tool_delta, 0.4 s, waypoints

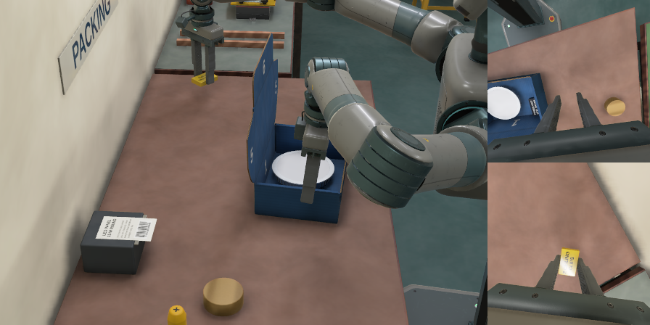R -116 971 1973, 0 100 0, -69 0 72, 41. L 132 879 1265, -8 100 2, -20 0 -98, 40. Base. Camera 1041, 0 54 84, 100 0 0

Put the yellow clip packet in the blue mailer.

R488471459500500493498 L500500500 B500500500
